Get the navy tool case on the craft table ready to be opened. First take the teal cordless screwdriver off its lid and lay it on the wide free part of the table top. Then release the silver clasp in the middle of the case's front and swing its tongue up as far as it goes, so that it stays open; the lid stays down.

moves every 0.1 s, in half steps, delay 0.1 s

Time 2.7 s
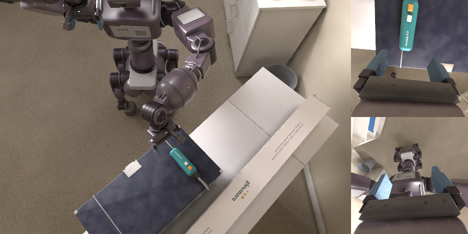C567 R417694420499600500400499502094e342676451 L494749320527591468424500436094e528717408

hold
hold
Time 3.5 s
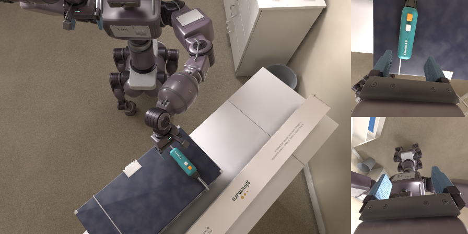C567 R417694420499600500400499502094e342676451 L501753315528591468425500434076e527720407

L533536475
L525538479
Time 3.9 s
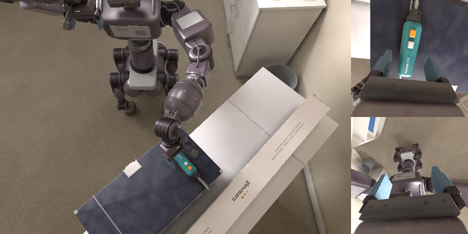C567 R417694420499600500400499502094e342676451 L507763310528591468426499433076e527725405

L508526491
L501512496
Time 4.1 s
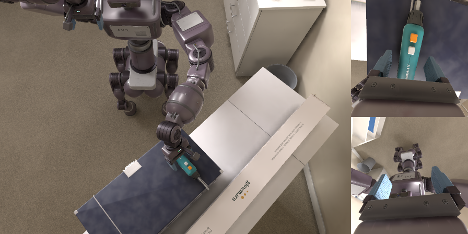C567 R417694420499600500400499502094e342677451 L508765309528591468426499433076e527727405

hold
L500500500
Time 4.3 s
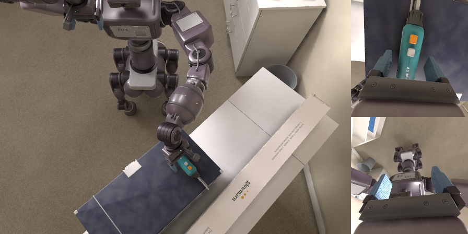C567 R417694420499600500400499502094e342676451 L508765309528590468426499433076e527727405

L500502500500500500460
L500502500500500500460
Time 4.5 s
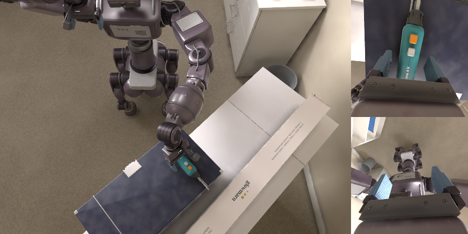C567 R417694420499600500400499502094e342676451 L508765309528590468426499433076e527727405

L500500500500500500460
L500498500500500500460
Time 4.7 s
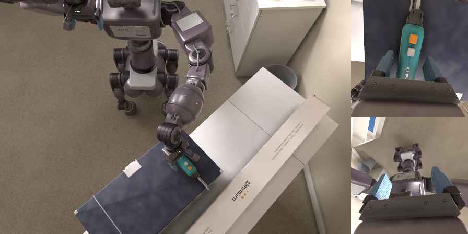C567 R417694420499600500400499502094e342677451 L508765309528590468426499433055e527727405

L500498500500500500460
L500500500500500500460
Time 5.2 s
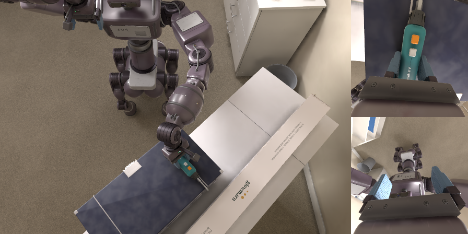C567 R417694420499600500400499502094e342676451 L508765309528590468426499433040e527727405

hold
hold
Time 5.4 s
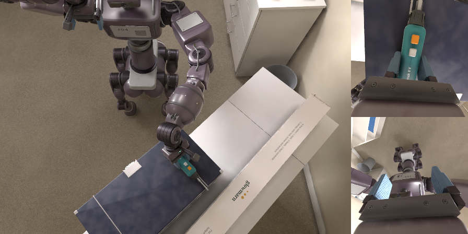C567 R417694420499600500400499502094e342676451 L508765309528590468426499433040e527727405

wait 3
L496488505
L494472511
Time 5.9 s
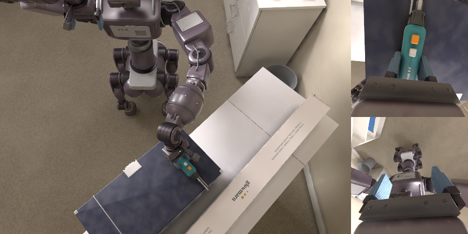C567 R417694420499600500400499502094e342677451 L507764310528591468426499433040e527727405

L496446525
L503430541498502499500e533452526
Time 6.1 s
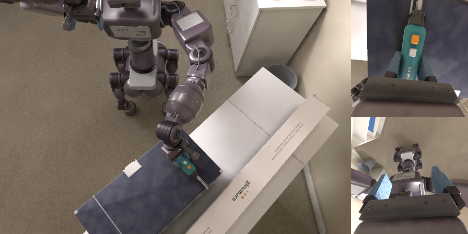C567 R417694420499600500400499502094e342677451 L507758313528590468425499433040e529724406

L537446556500508500500e571456542
L571476562500512500500
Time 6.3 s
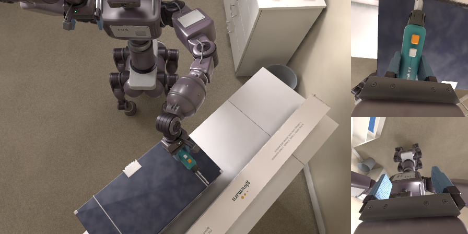C567 R417694421499600500400499502094e342676451 L510753318527590467424499435040e536719411

L592500561500514500500
L595504561500514500500
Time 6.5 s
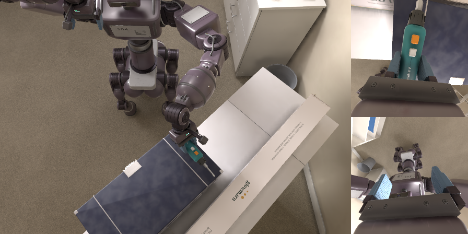C567 R417694420499600500400499502094e342677451 L520753324526590465420499439040e548718417

L592500564500514500500
L592498564500514500500
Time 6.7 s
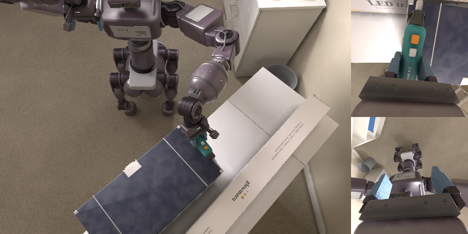C567 R417694420499600500400499502094e342677451 L529753331524590464417499444040e559718425

L592506561501512498500
L593512560501512498500
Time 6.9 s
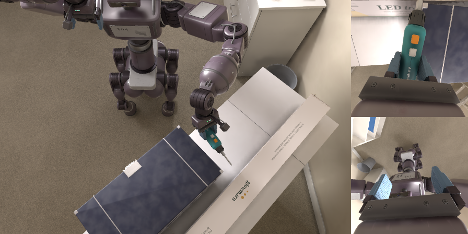C567 R417694420499600500400499502094e342676451 L540754338522590463415499448040e568718433

L587522557500514500500
L582534558500516500500e558510578
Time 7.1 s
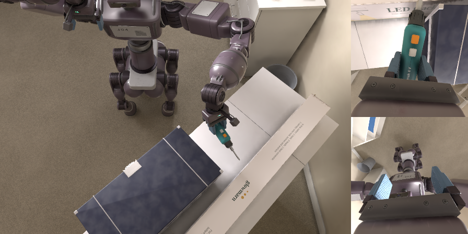C567 R417694420499600500400499502094e342677451 L552757345519590462411499454040e575720441

L570558551500516500500e549516570
L557578541500514500500e539520557
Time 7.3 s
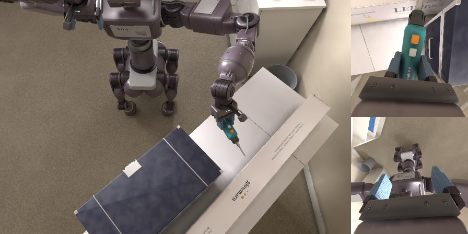C567 R417694421499600500400499502094e342676451 L557761350517590460409499458040e581721449

L546596532501512498500e529522541
L536598526500512500500e522520533
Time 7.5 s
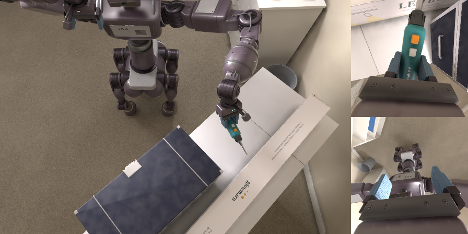C567 R417695420499600500400499502094e342676451 L564775354515590460407500464040e584724454

L530598527500514500500
L528600525500514500500
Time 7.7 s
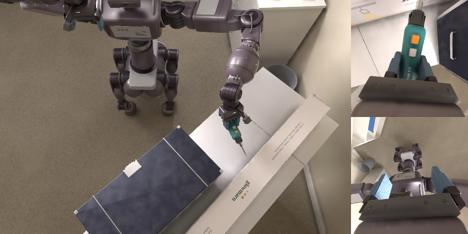C567 R417694420499600500400499502094e342677451 L567786357513590459405500469040e586726457

L525604520500512500500
L517608514500512500500
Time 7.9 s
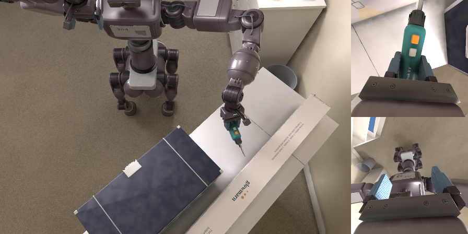C567 R417694420499600500400499502094e342676451 L569798359511591459404500473040e587729458

L508606506498514499500
L503600503498514499500
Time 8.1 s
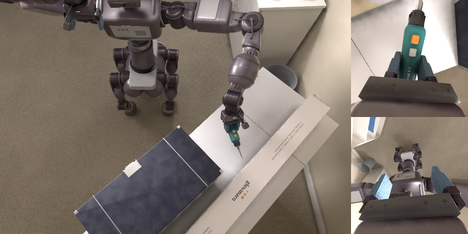C567 R417694420499600500400499502094e342677451 L570810359509590458402500479040e587732456

L500586503500510500500e495524478
L500566500500506500500e493518479
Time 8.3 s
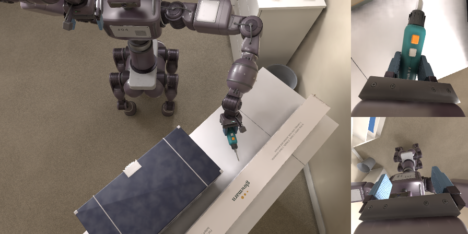C567 R417694420499600500400499502094e342676451 L570819359508591458402500482040e587735454

L498544499500504500500e496514486
L499530502e496508489
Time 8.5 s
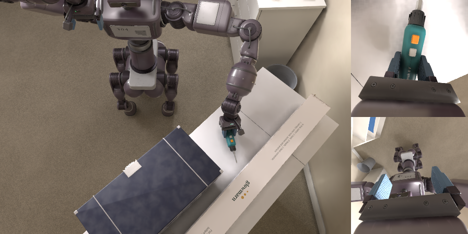C567 R417694420499600500400499502094e342676451 L570823359507591458401500483040e586737452

L502522501
L500518500
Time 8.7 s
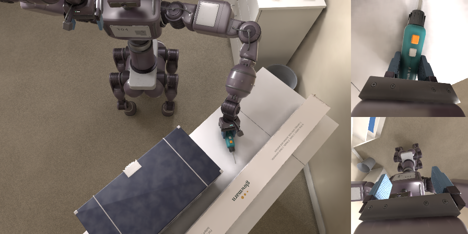C567 R417694420499600500400499502094e342676451 L570825359507591458401500483040e586738450

L499510502
hold
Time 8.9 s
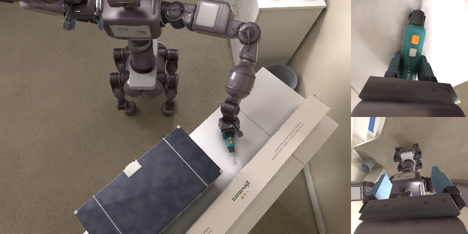C567 R417694420499600500400499502094e342676451 L570826359507591458401500483040e585738450

L499506502499500502500
hold
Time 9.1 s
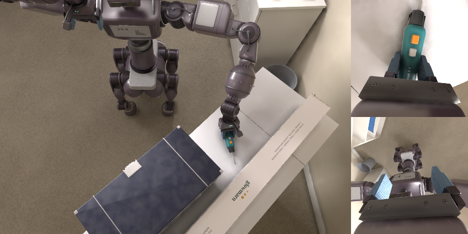C567 R417694420499600500400499502094e342676451 L570826359507591458401500484040e585738450

hold
L500500500500500500500
hold
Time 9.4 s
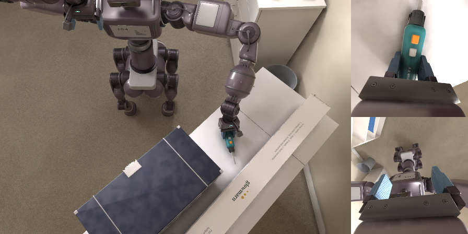C567 R417694420499600500400499502094e342676451 L570826359508591458401501484040e585738450

hold
hold
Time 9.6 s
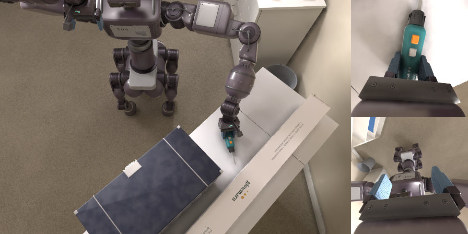C567 R417694420499600500400499502094e342676451 L570826359508590458401501484040e585738450

L500498500
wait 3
L500498500500500500530
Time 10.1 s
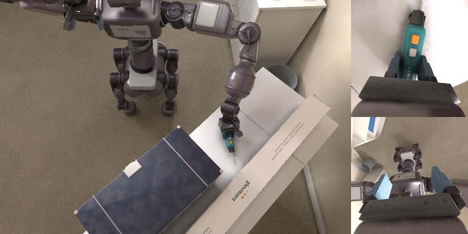C567 R417694420499600500400499502094e342676451 L570826359507591458401500484040e585738450

L500500500
hold
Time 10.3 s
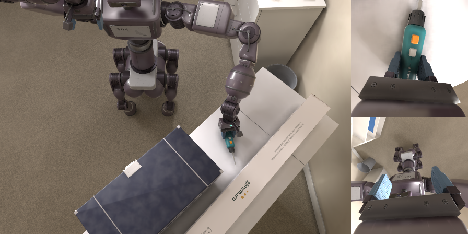C567 R417694420499600500400499502094e342676451 L570826359507590458401501484049e585738450

hold
hold
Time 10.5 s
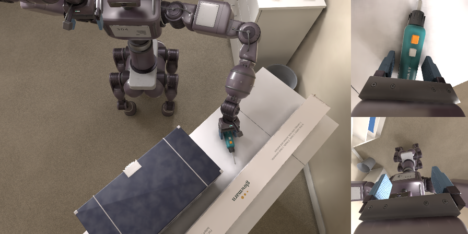C567 R417694420499600500400499502094e342676451 L570826359507590458401501484070e585738450

hold
hold
L500494500499500502500
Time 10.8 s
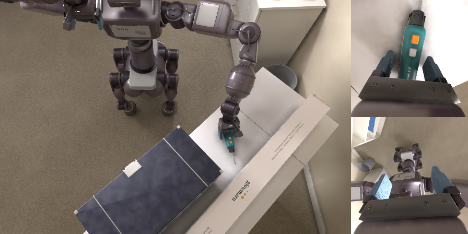C567 R417694420499600500400499502094e342676451 L570826359507591458401501484070e585738450

L499484502
L499462502
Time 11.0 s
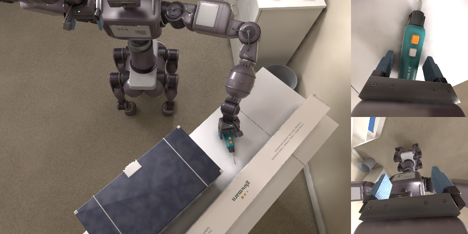C567 R417694420499600500400499502094e342676451 L570825359507590458401500483070e586738451

L499434502
L489414504498498499500
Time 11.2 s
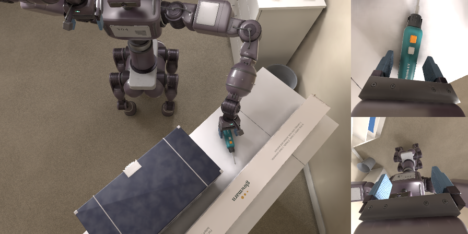C567 R417694420499600500400499502094e342676451 L570815360507590457401500483070e587735454

L468406511
L445418517496494499500
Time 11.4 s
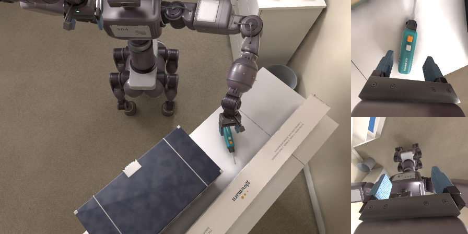C567 R417694420499600500400499502094e342676451 L567807360508590457401500483070e587732457

L422438524491490498500
L409454527490488497500
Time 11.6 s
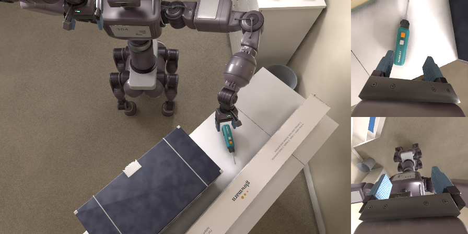C567 R417694420499600500400499502094e342676451 L559800363510588454402500479070e588730459

L406460527490488497500e493484489
L405464529491488498500
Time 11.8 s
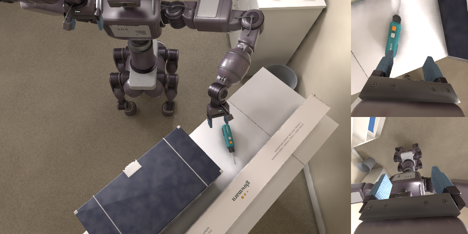C567 R417694420499600500400499502094e342676451 L548796366513586451403501474070e587728458

L404462530491488498500
L404464530493488497500
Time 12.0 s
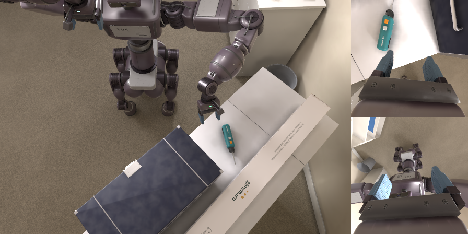C567 R417694420499600500400499502094e342676451 L535791370517584448405500469070e586727455

L405464529493488497500
L403464525490488497500
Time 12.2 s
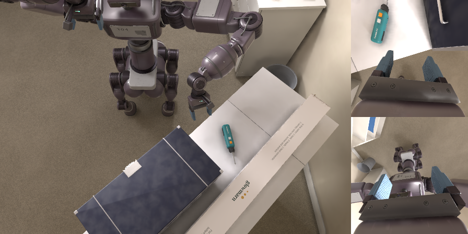C567 R417694420499600500400499502094e342676451 L525787373521582446406501465070e583727450

L401466521490488497500e454486432
L400470509490486497500
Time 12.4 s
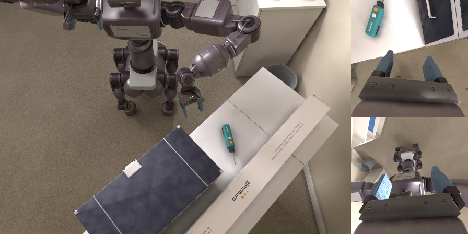C567 R417694420499600500400499502094e342676451 L514783375524579444408500460070e578725443

L397470497490486497490
L399476483488488496500
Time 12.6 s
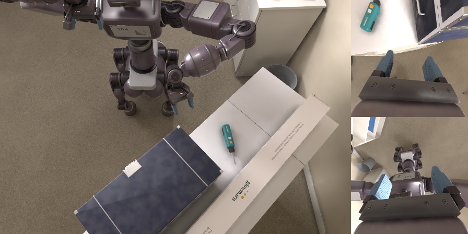C567 R417694420499600500400499502094e342676451 L505780375528577443410500456070e571724434

L401480470488490493500e405492411
L406484458488490490500e397494417
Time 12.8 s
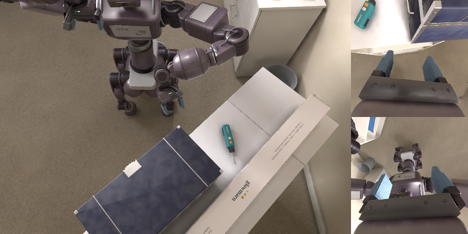C567 R417694420499600500400499502094e342677451 L492778370533573440412500452062e561724424

L409486445485492490500e392498426
L412490437485492490500
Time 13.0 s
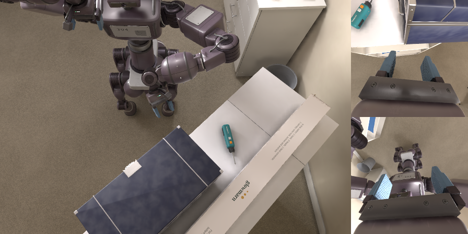C567 R417694420499600500400499502094e342676451 L484776366537569438414501450060e549723416

L420498430486492492500
L422500425486492492500
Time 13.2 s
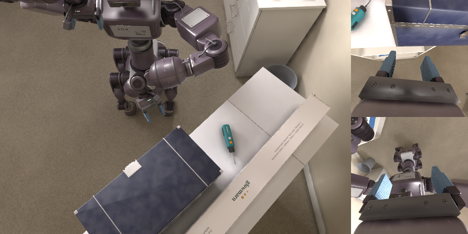C567 R417694420499600500400499502094e342676451 L475776358541564436415501447060e538724410

L422498425486494492500
L421496426486494492500
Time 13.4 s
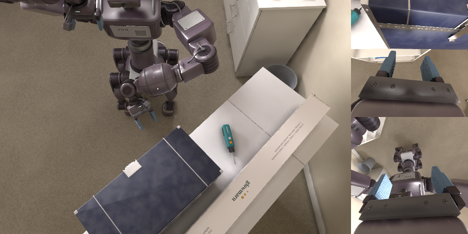C567 R417694420499600500400499502094e342676451 L465776348546558433417501444060e527726405

L422498425486494492500
L423500423488494490500
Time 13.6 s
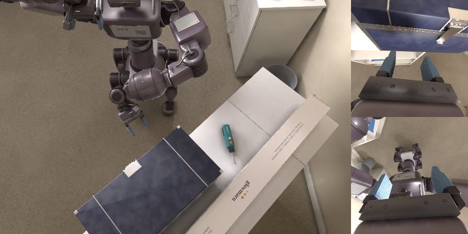C567 R417694420499600500400499502094e342676451 L458776342549555432419501442060e515728402

L423500423488494490500
L432508422485492490500
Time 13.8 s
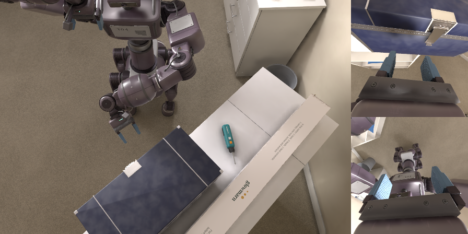C567 R417694420499600500400499502094e342676451 L448776332554548431421501439060e502731401

L446522421485492490500
L469542427485492490500
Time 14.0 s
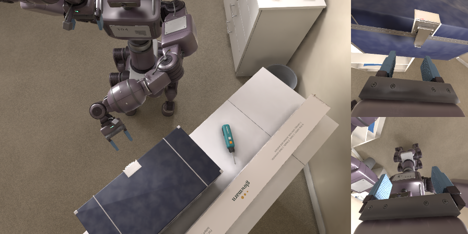C567 R417694420499600500400499502094e342676451 L443778326558544431423501436060e489736401

L497560436485494490500
L516558454488496493500
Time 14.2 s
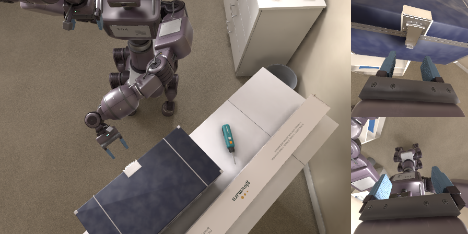C567 R417694420499600500400499502094e342676451 L442784319561538431425500434060e481743401

L520540472494498495500
L514520486497500497500
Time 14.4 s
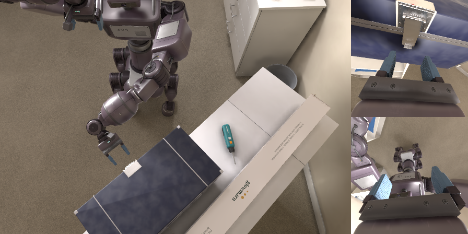C567 R417694420499600500400499502094e342676451 L444788316563535430426499433060e479747402

L507512495498500499500
L503506497
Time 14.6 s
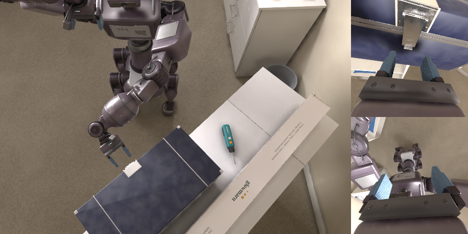C567 R417694420499600500400499502094e342676451 L445789315563534430426499433060e479748402

hold
hold
